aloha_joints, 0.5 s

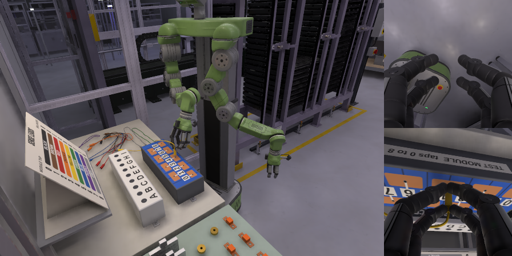R joints -56 -6 63 58 22 -125 8, 433 155 961, 42 -4 -91, 9 100 0, 0, tips 18 -6 146, 18 5 146, -18 9 146, -18 -8 147. L joints 104 -27 45 59 153 91 -103, 10 487 667, 0 0 -100, 89 46 0, 26, tips 18 21 147, 18 -21 147, -18 -21 147, -18 21 147. Torso joints 740. Base. Camera 1078 839 1586, -65 -58 -49, -64 76 -6
[1.809, -0.472, 0.779, 1.022, 2.674, 1.581, -1.794, 0.21, 0.018, 0.021, 0.147, 0.018, -0.021, 0.147, -0.018, -0.021, 0.147, -0.018, 0.021, 0.147, -0.970, -0.101, 1.092, 1.004, 0.382, -2.184, 0.141, 0.00, 0.018, -0.006, 0.146, 0.018, 0.005, 0.146, -0.018, 0.009, 0.146, -0.018, -0.008, 0.147, 0.740, 0.000, 0.000, 0.000]

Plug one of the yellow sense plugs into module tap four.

[1.808, -0.471, 0.779, 1.022, 2.673, 1.581, -1.793, 0.20, 0.018, 0.021, 0.147, 0.018, -0.021, 0.147, -0.018, -0.021, 0.147, -0.018, 0.021, 0.147, -0.971, -0.104, 1.072, 1.005, 0.365, -2.154, 0.130, 0.00, 0.018, 0.002, 0.142, 0.018, -0.008, 0.139, -0.018, -0.006, 0.139, -0.018, 0.008, 0.139, 0.740, 0.000, 0.000, 0.000]
